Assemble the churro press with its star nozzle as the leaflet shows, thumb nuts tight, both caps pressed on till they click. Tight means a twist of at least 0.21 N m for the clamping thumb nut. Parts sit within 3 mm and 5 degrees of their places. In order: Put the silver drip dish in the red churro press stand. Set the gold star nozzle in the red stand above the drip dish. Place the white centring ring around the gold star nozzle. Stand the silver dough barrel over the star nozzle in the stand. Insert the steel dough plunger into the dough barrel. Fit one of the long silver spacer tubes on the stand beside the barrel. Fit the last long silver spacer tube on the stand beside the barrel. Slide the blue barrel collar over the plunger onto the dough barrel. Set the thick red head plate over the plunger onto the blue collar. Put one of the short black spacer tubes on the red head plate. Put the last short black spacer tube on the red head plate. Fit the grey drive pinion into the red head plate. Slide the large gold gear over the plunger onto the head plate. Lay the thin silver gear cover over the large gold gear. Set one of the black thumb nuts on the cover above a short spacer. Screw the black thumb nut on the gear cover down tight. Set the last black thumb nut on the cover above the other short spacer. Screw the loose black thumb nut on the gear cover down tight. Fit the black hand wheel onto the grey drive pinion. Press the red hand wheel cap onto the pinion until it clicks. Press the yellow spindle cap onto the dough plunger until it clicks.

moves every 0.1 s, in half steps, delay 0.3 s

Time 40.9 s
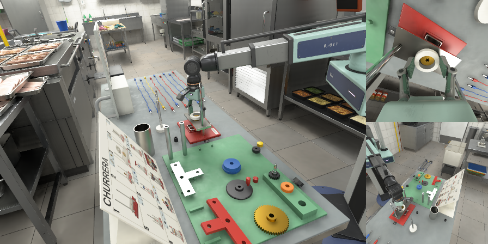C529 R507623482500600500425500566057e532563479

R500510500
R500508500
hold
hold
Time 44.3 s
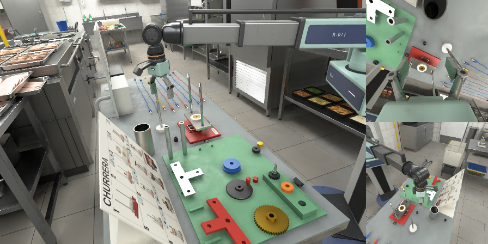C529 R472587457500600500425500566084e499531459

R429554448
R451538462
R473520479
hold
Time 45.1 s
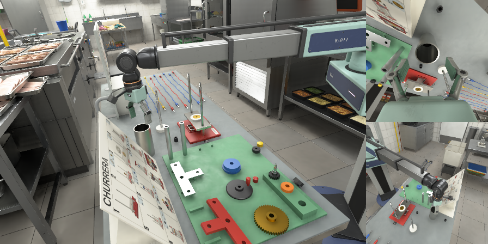C529 R452603442500600500424500565084e477546445

hold
R500510500
R497522499
R497538499
R497550499
R499556498
R500556500
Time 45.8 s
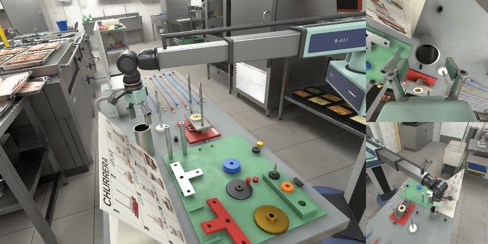C529 R452605442500600500424500565084e477547445

R500550500
R500540500
R500524500
hold
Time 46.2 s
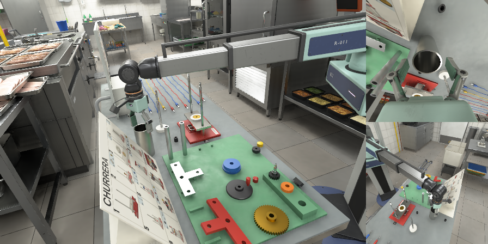C529 R452613442500600500424500565084e476554444

R500506500
R500502500500500500460
R500502500500500500460
R500500500500500500460
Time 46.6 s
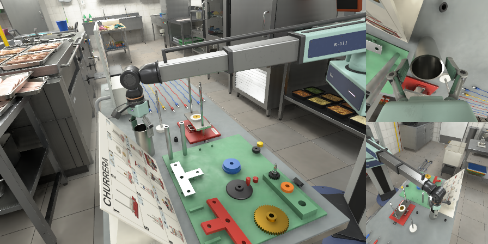C529 R452617442500600500424500565084e476559444

R500500500500500500460
R500500500500500500490
R500500500500500500490
R500500500500500500490
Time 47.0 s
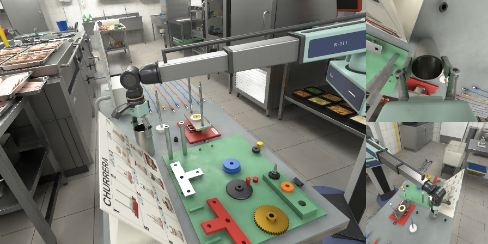C529 R452617442500600500424500565065e476559444

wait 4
R499488503
R500474511
R504450535
R510430563
R519414588
R531408600
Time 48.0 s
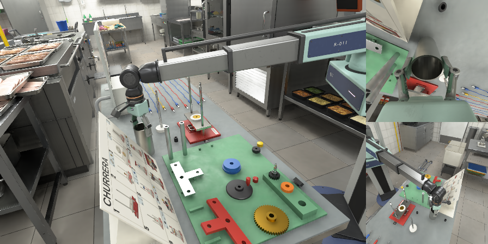C529 R451616443500600500424500565065e476558445

R554410599
R579418590500502500500
R603430577
R620440565
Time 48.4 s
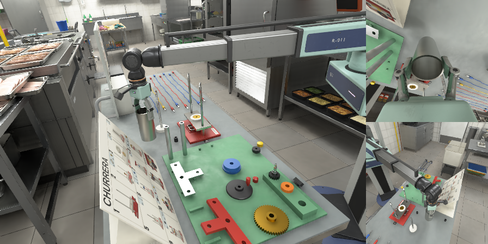C529 R455603456500600500424500565065e479547455

R630448559
R635452555
R637454554
R636456552
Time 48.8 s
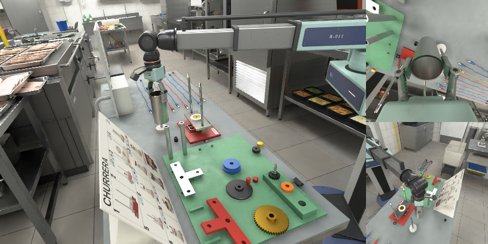C529 R471591469500600500425500566065e493537467

R630472548
R618496545
R589532533
R556560524
